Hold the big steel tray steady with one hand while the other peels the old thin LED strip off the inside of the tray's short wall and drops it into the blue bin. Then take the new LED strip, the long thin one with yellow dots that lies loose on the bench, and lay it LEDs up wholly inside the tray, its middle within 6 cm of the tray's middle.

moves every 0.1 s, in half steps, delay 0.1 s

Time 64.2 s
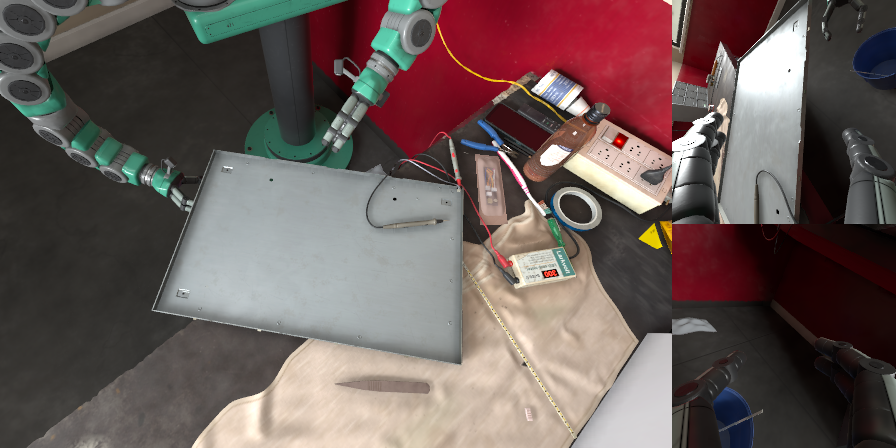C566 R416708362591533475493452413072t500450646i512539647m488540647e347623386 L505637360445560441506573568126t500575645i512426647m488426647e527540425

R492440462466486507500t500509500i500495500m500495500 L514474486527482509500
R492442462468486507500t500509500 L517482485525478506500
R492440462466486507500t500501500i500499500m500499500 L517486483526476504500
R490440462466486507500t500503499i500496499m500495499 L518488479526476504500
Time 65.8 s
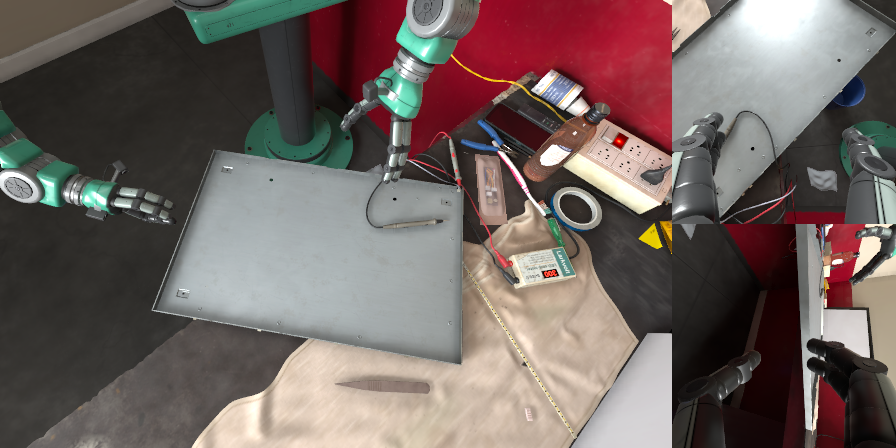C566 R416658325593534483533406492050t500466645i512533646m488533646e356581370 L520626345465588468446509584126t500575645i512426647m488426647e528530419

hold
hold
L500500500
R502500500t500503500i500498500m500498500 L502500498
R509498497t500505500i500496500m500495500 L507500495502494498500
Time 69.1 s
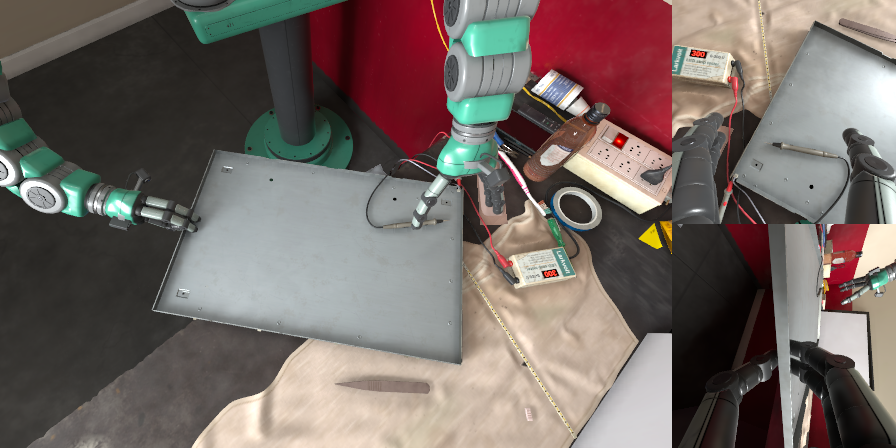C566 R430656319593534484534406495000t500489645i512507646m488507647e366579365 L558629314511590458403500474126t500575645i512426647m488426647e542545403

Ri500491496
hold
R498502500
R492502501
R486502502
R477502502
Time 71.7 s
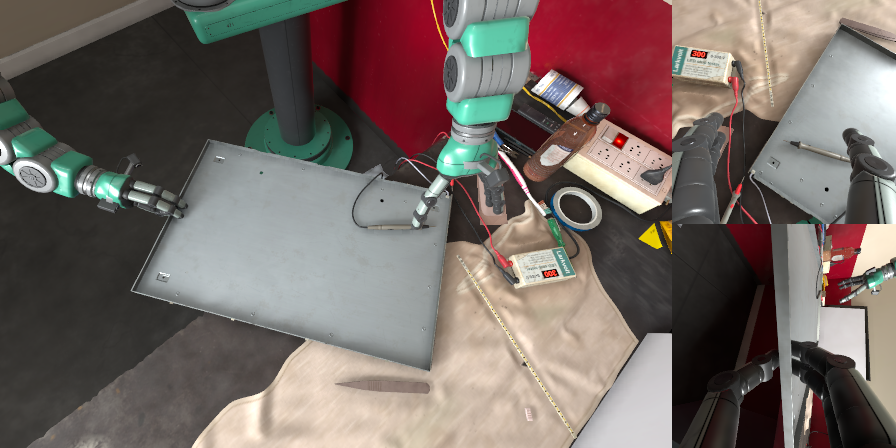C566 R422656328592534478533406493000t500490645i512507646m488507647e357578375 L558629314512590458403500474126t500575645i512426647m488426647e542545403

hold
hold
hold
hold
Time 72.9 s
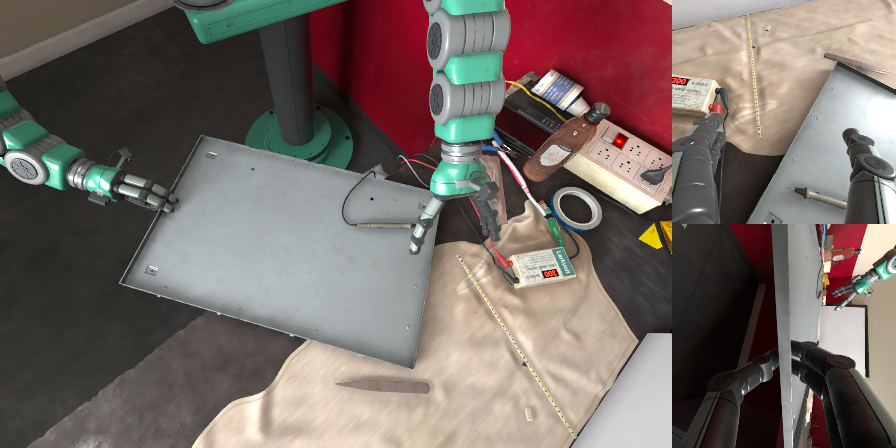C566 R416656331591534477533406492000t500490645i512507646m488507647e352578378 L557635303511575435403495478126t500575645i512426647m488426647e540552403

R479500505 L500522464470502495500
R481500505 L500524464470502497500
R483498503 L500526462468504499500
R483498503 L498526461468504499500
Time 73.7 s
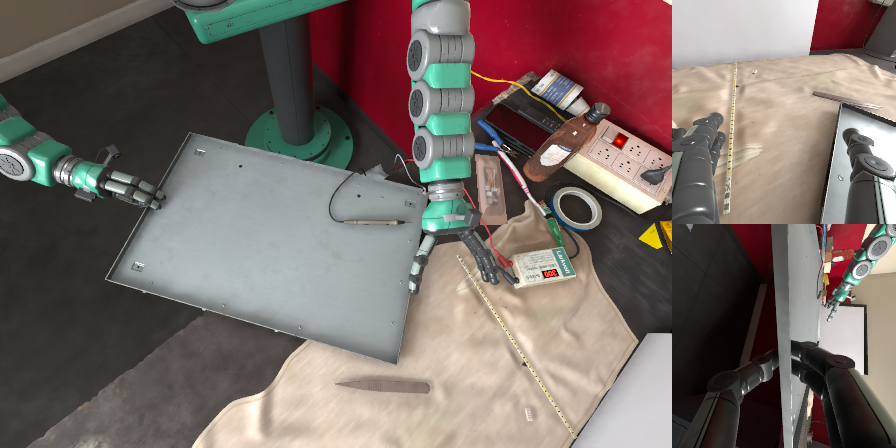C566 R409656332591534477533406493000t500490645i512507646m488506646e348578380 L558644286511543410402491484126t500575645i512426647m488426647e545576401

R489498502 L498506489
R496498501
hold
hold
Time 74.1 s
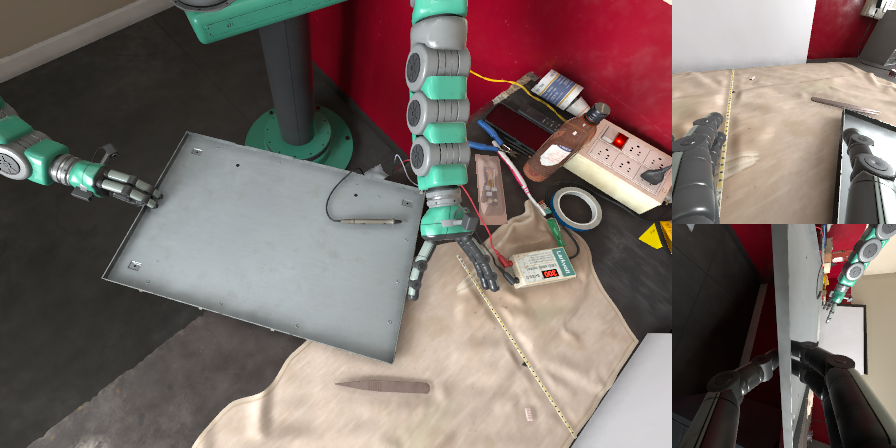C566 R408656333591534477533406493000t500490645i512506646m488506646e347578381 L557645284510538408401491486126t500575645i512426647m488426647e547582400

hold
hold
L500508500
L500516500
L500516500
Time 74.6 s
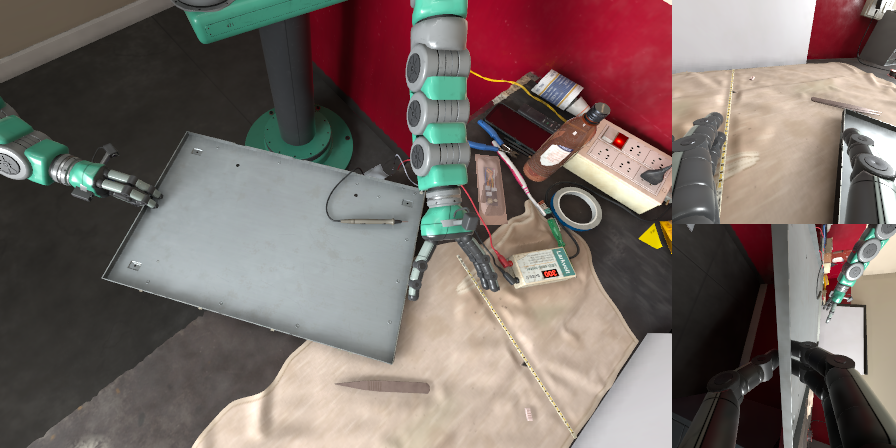C566 R408656333591534477533406492000t500490645i512506646m488506646e347578381 L557646284510537408401491486126t500575645i512426647m488426647e547583400

L500514500
L500512500
L498508502
L498504502
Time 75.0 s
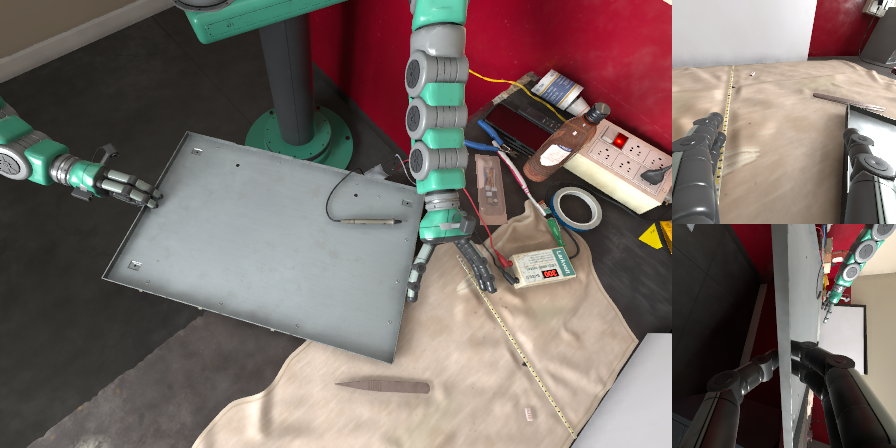C566 R408656333591534477533406492000t500490645i512506646m488506646e347578381 L557648284510537408401491485126t500575645i512426647m488426647e547585400

hold
hold
L500504500
hold
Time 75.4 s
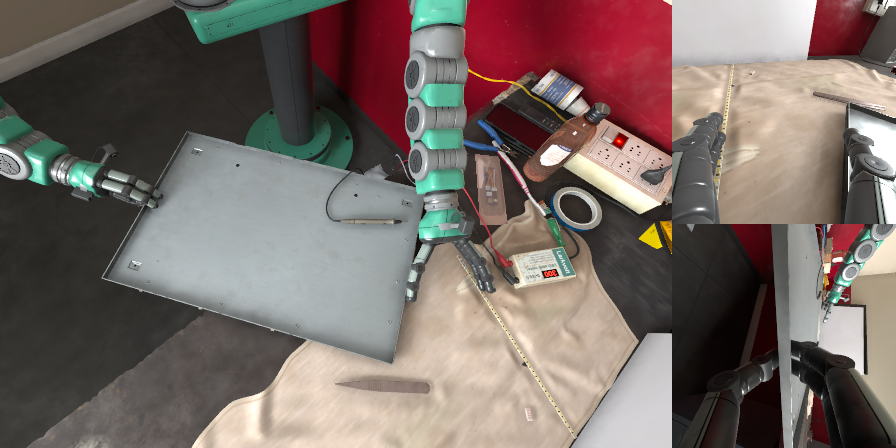C566 R408656333591534477533406493000t500490645i512506646m488506646e347578381 L557649284510537408401491486126t500575645i512426647m488426647e547586400

L498504500
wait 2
L500500500
hold
L500502500
L500504500
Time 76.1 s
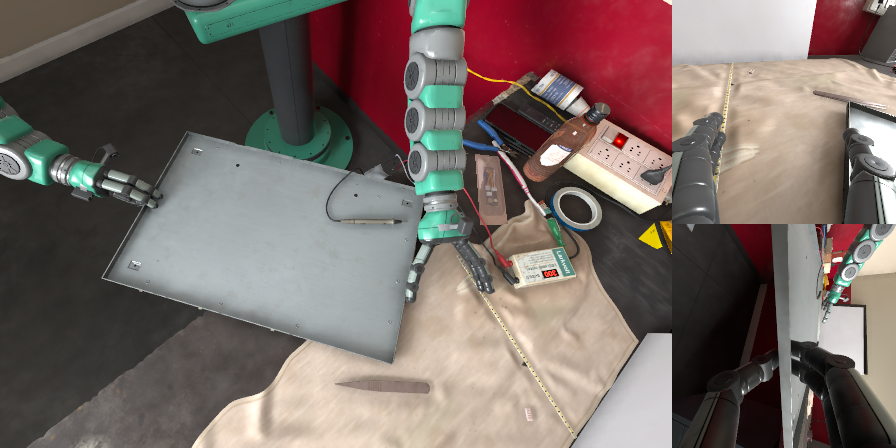C566 R408656333591534477533406492000t500490645i512506646m488506646e347578381 L557650284510537408401491486126t500575645i512426647m488426647e547586400

hold
hold
hold
L500502500
L500504500
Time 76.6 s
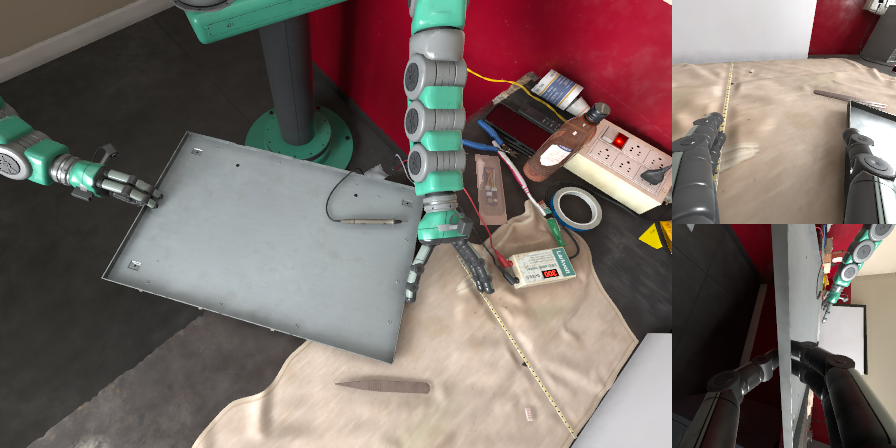C566 R408656333591534477533406492000t500490645i512506646m488506646e347578381 L557650284510537408401491486126t500575645i512426647m488426647e547586399

hold
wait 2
L500502502
L497502506
L494500509e491490503
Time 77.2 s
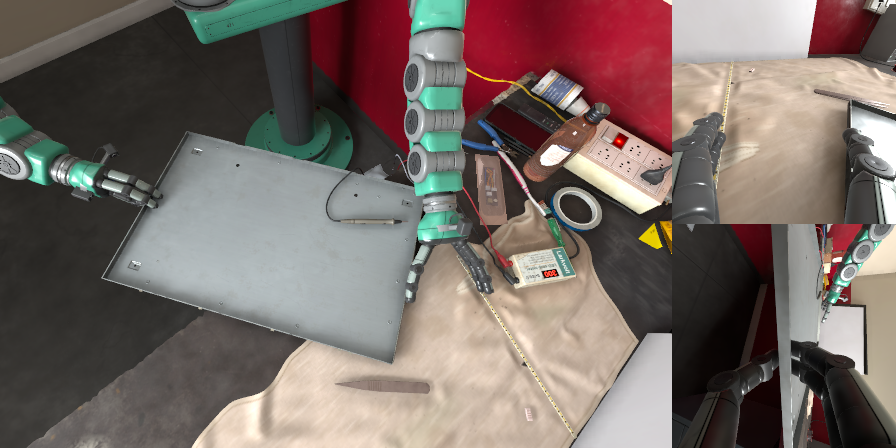C566 R408656333591534477533406493000t500490645i512506646m488506646e347578381 L557651285510537408401491486126t500575645i512426647m488426647e547587399

L494500513
L494500511
L496500510
hold
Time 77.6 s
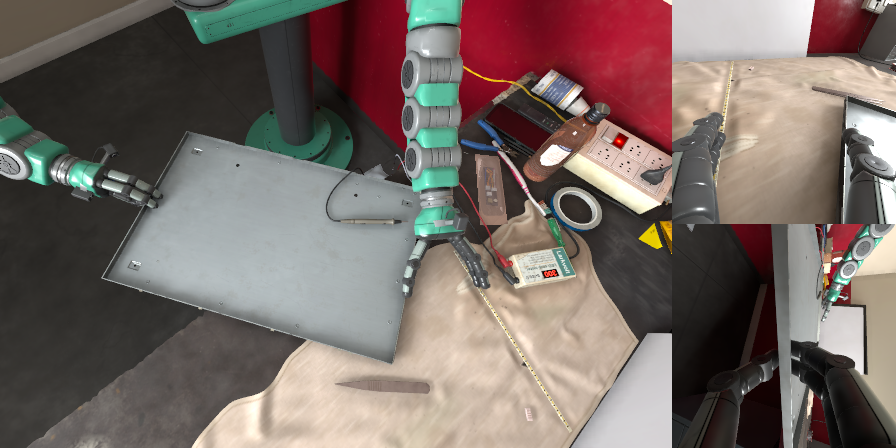C566 R408656333591534477533406493000t500490645i512506646m488506646e347578381 L556651287510537408401491486126t500575645i512426647m488426647e545585401

L502500502
hold
hold
L499500504m500500499
L496500510
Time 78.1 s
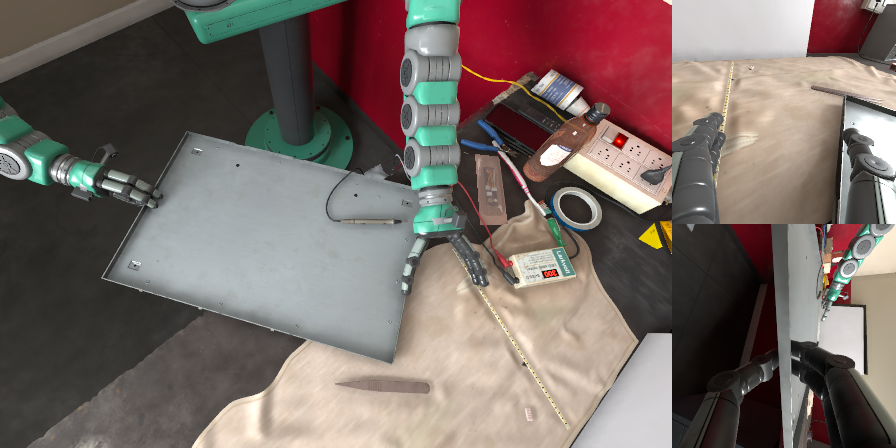C566 R408656333591534477533406493000t500490645i512506646m488506646e347578381 L556651288510537408401491486126t500575645i512426647m488426647e545585401

L491502517
L488502524
L487500526
L486500526m500500501
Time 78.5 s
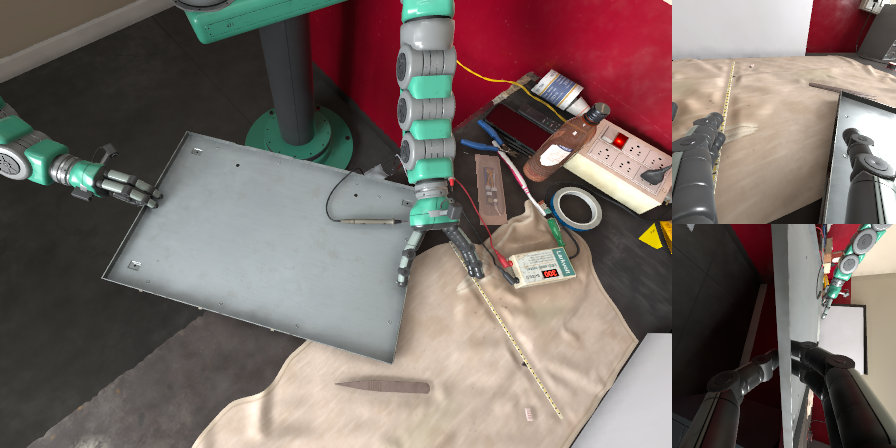C566 R408656333591534477533406493000t500490645i512506646m488506646e347578381 L554651292510537408401491486126t500575645i512426647m488426646e543583403

L487500526
L486500526e472486510
L487502526e467482505
L486502526e463482502
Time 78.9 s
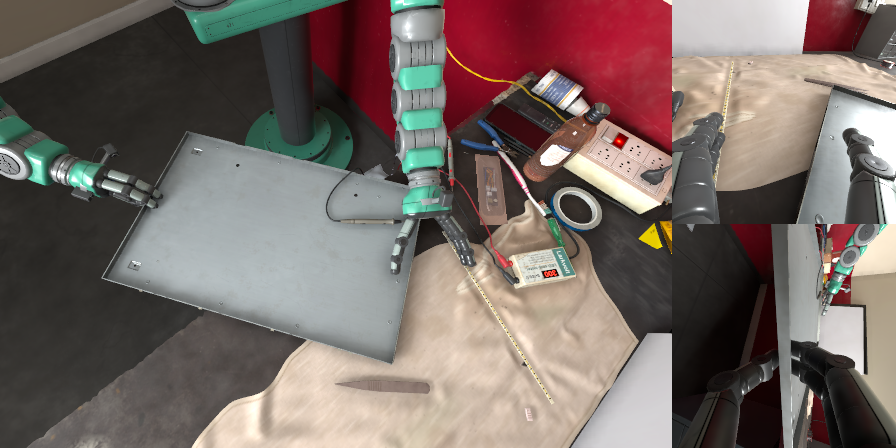C566 R408656333591534477533406492000t500490645i512506646m488506646e347578381 L551651298510537408401491486126t500575645i512426647m488426647e538581407

L487502526e463482502
L486500524
L489500518
L492502513
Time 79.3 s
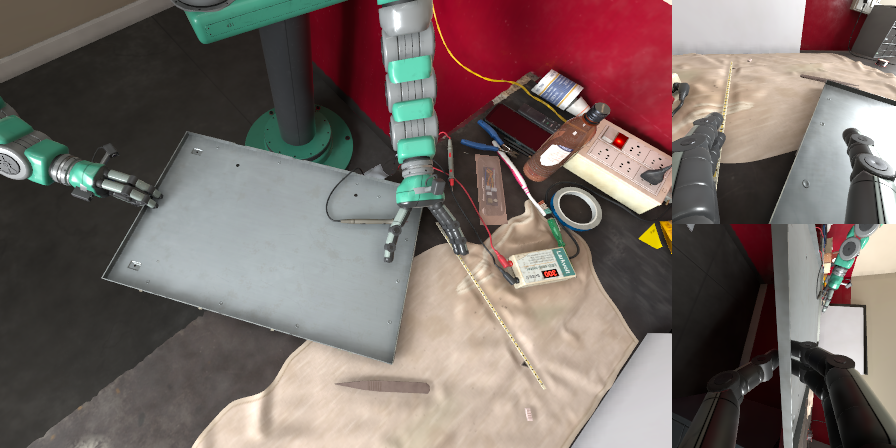C566 R408656333591534477533406493000t500490645i512506646m488506646e347578381 L548651304510537408401491486126t500575645i512426647m488426647e530577408

hold
L498500502
hold
hold
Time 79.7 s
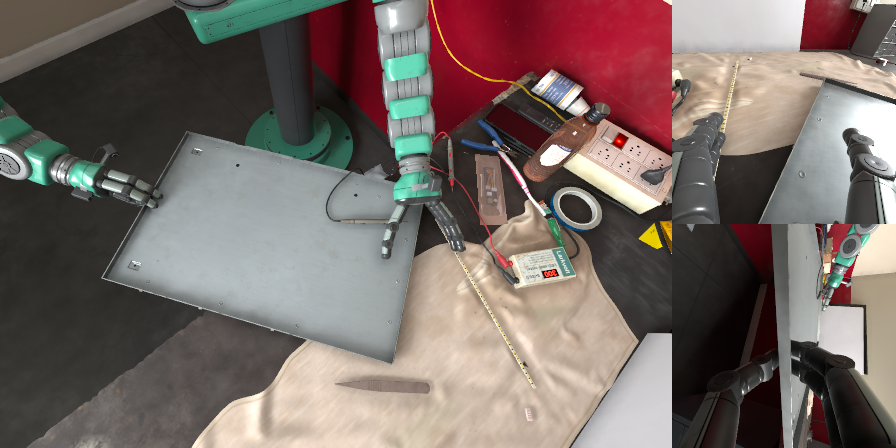C566 R408656333591534477533406492000t500490645i512506646m488506646e347578381 L547651305510537408401491486126t500575645i512426647m488426647e528577409

L497500504
L496502510m500501500e488494496
L496500512e487492496
L494498509e486490498
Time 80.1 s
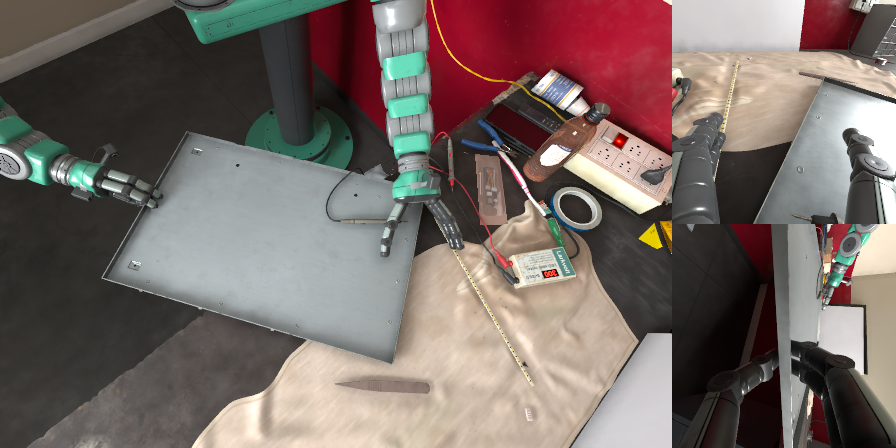C566 R408656333591534477533406492000t500490645i512506646m488506646e347578381 L547651306510537408401491486126t500575645i512426647m488426647e527576409

L495486505
L500472502502498500500t500497500i500503500m500503500
L502470500508496501500t500491500i500508500m500508500
L504478501514494502500t500488500i500511500m500512500
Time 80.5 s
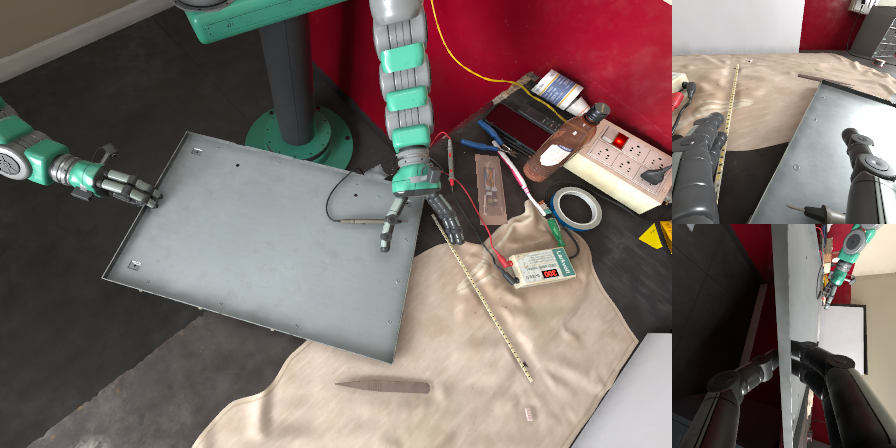C566 R408656333591534477533406493000t500490645i512506646m488506646e347578381 L546647308511539408402491485126t500573646i512428647m488429647e524572409

L504490503519494505500t500489500i500510500m500511500
L503496505523492506500t500492499i500510499m500511499
L505498505526492504500t500494500i500510500m500511500
L506496503526492504500t500495500i500510500m500511500
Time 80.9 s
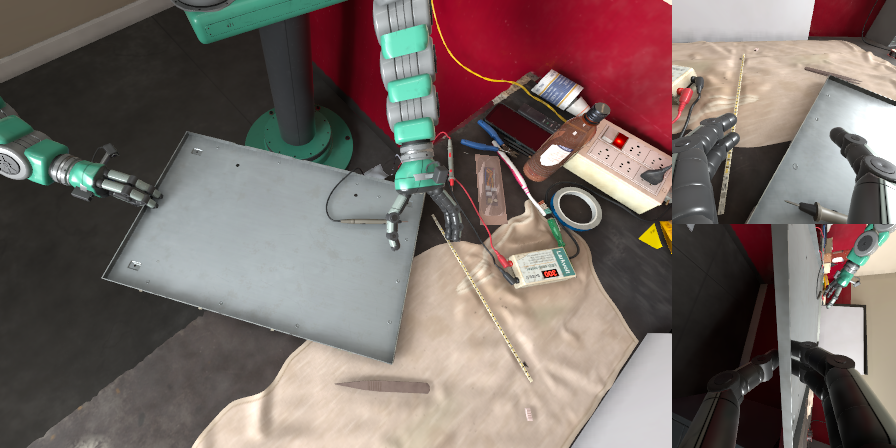C566 R408656333591534477533406492000t500490645i512506646m488506646e347578381 L547645309513552416403490478099t500559645i512442647m488444647e523565409

L508494501526490504500t500494500i500511500m500512498
L504492501524492504500t500493500i500511498m500512494
Rt500515492i500493497 L504494503524492504500t500492500i500511493m500512488
L505498505526490504500t500491499i500512487m500512486
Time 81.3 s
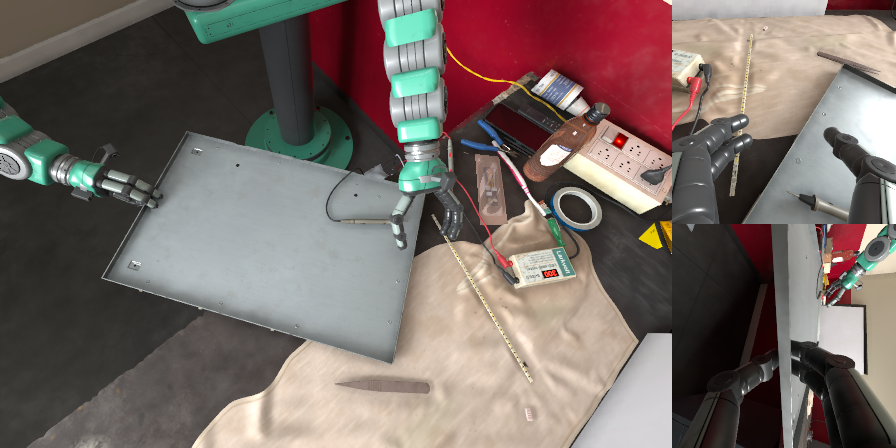C566 R408656333591534477533406492000t500490645i512506646m488506646e347578381 L549645309516566427405492471077t500552646i512456646m488460643e526556405

L506498503526490504500t500491496i500512486m500511490
L506500503526492504500t500491492i500510490m500510495
L506500503526492504500t500491489i500510496m500510499
L507498505523492506500t500488488i500510499m500512500
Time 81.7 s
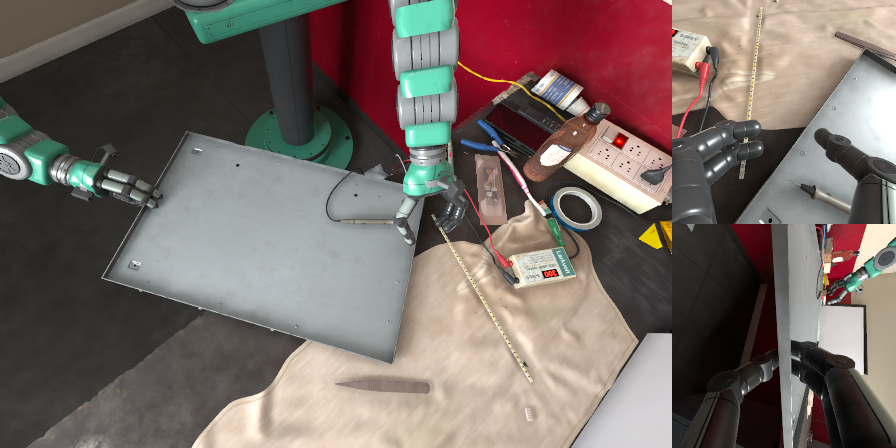C566 R408656333591534477533406492000t500490645i512506646m488506646e347578381 L550644310518579442407494464050t500540640i512471631m488473631e529551401

L511498508523494506500t500490492i500512500m500507500
L513498508525498506500t500492496i500505500m500505500
L514500511525500508500t500495499i500505500m500504500
L516502513525500510500t500495500i500504500
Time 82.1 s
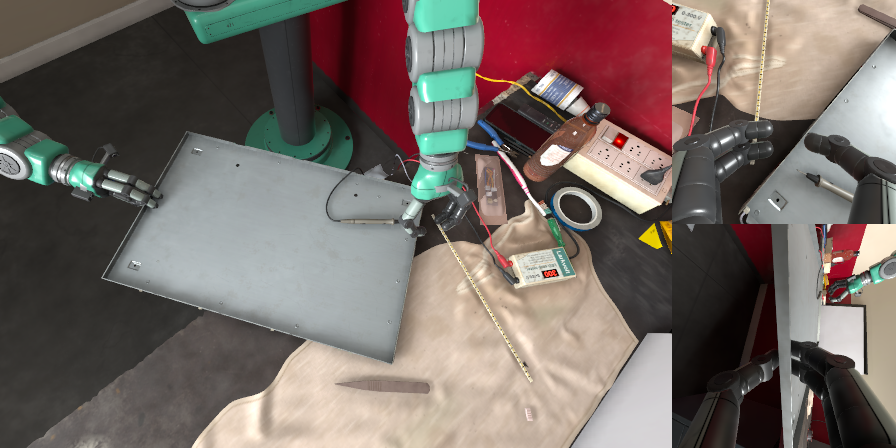C566 R408656333591534477533406492000t500490645i512506646m488506646e347578381 L552644313515589458408497460029t500528630i512481631m488483631e533550397

L516502513525502510500t500492500
L518502513525502508500
L518502513523500508500t500494500
L518504513523500508500t500496500
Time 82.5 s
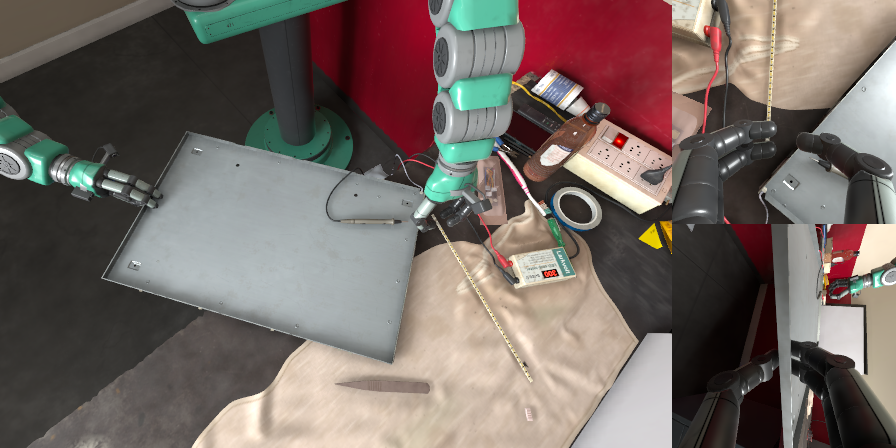C566 R408656333591534477533406492000t500490645i512506646m488506646e347578381 L556645316509596475408498460018t500520630i512485631m488485631e540554393

L516502511521502508500t500500499i500501499m500501499
L515504509519502507500t500498497i500503498m500503498
L511506506515500507500t500498500i500499500m500499500
L507514507513500506500i500499501m500499501
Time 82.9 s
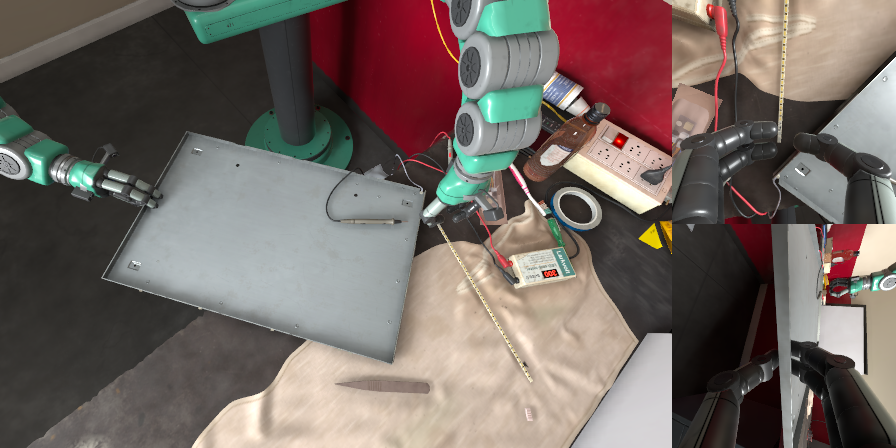C566 R408656333591534477533406493000t500490645i512506646m488506646e347578381 L559645319503599490408499461014t500517628i512487630m488487630e545564388

L503518507508500503500
L501524504504500501500
L500520500
L498522498
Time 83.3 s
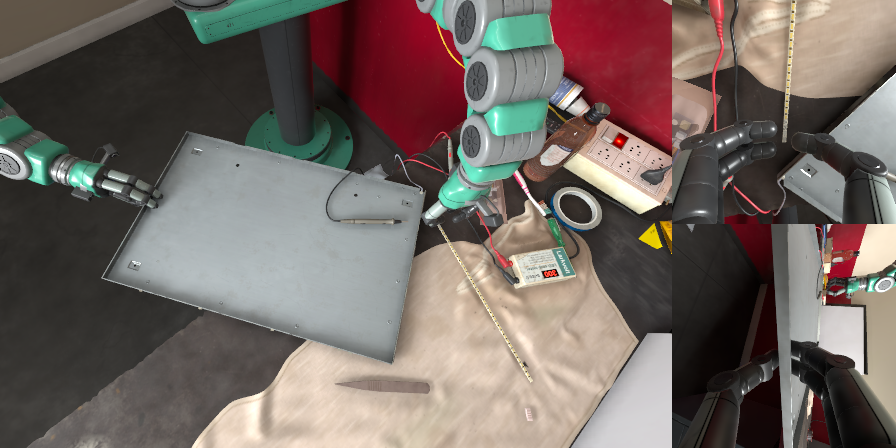C566 R408656333591534477533406493000t500490645i512506646m488506646e347578381 L560649320501600495408499461014t500516630i512485631m488485631e547575386

L498524500
L500522500
L500516500
hold
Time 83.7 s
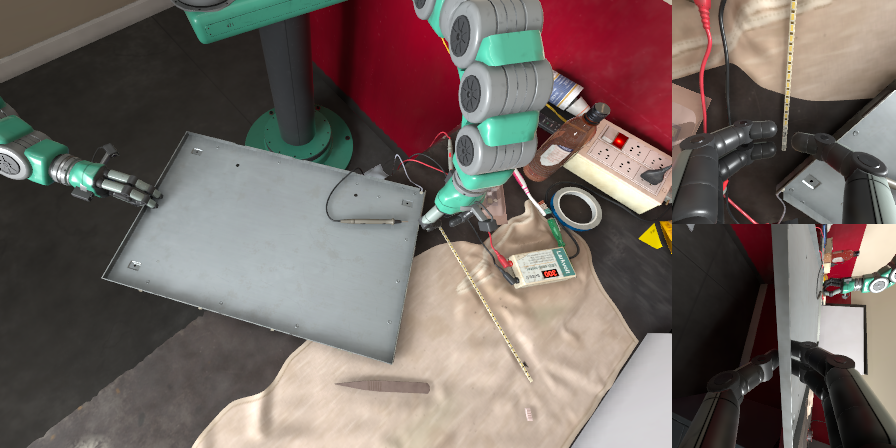C566 R408656333591534477533406493000t500490645i512506646m488506646e347578381 L560654320501600495408499461013t500516630i512485631m488485631e547577385

hold
hold
R494500501 L500502502502500500500
R489500502 L498506502504500501500
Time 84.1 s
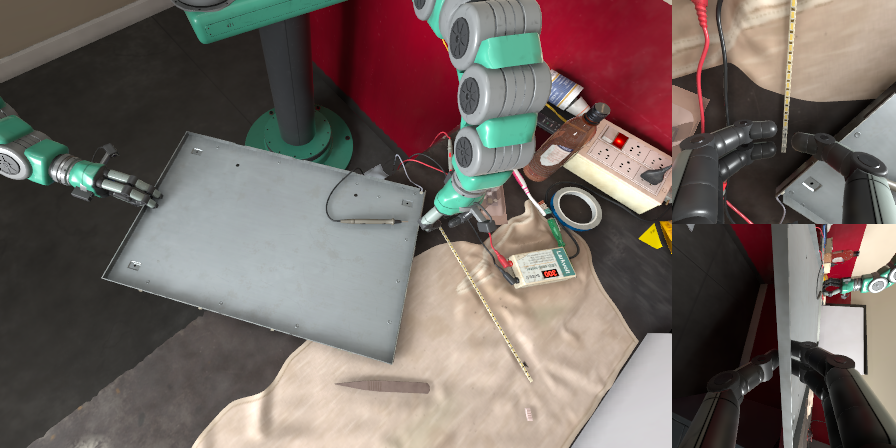C566 R408656333591534477533406493000t500490645i512506646m488506646e347578381 L560654320501600495408499461013t500516630i512485631m488485631e547578385

R488500502 L498510502504502501500
R486500502 L498510502
R488500502 L499510504502500500500
L500506502
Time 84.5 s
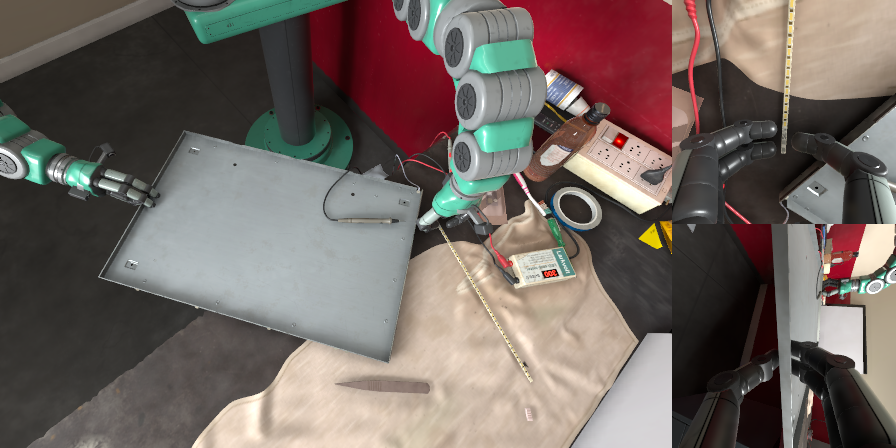C566 R406656333591534477533406493000t500490645i512506646m488506646e346578381 L559656320501600497408499461014t500516630i512485631m488485631e547586384

L500506500
L500506498e496514499
L500504498e496516499
hold
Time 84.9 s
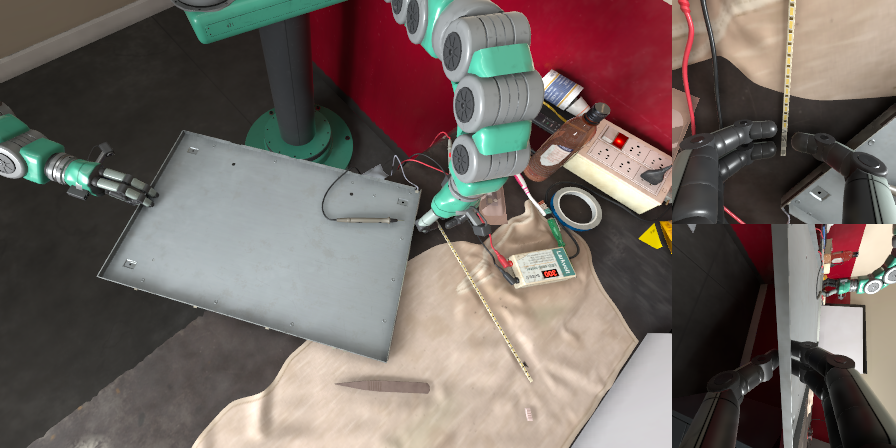C566 R405656334591534477533406492000t500490645i512506646m488506646e346578382 L559658320501600497408499461014t500516630i512485631m488485631e546587384

hold
hold
hold
L500504500
hold
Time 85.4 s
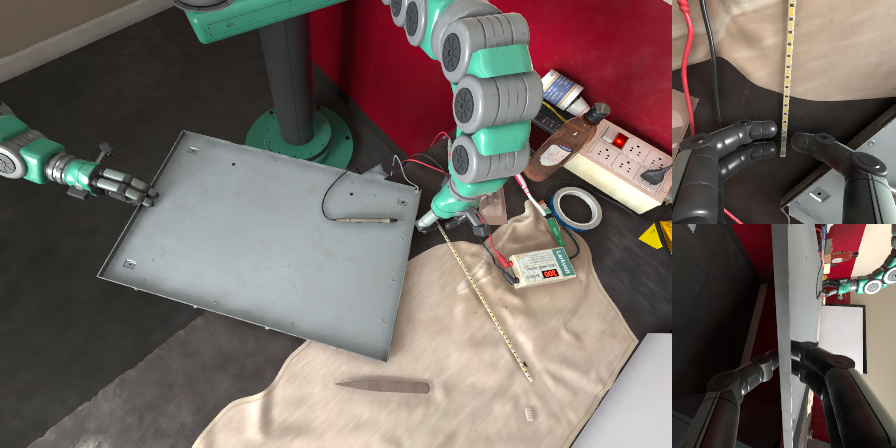C566 R405656334591534477533406493000t500490645i512506646m488506646e346578382 L559658320501600497408499461014t500516630i512485631m488485631e546588384

L500502500
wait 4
Lt500495500i500505500m500505500
hold
Lt500495500i500505500m500505500
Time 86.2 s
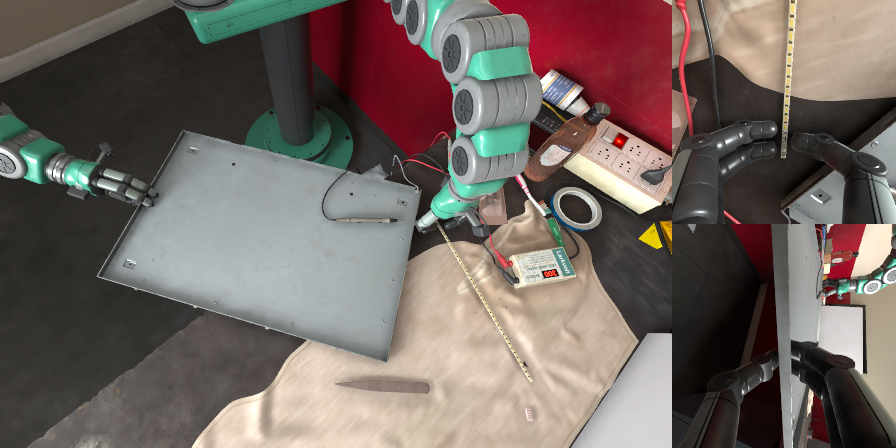C566 R405656334591534477533406493000t500490645i512506646m488506646e346578382 L559658321501600497408500461012t500515630i512486631m488486631e546587384

Ri500494498 Lt500496500i500505500m500505500
L500502500t500497500i500505500m500505500
Lt500496500i500505500m500505500
Lt500500499i500501500m500501500
